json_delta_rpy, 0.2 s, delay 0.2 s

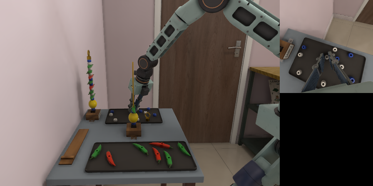R 529 -426 790, 21 -37 -91, -87 -49 0, 17. Camera 598 501 1170, -10 -95 -30, -99 11 0

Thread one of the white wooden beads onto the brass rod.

{"arm": {"position": {"x": 0.1, "y": 1.0, "z": 14.0}, "grip": 0.08}}
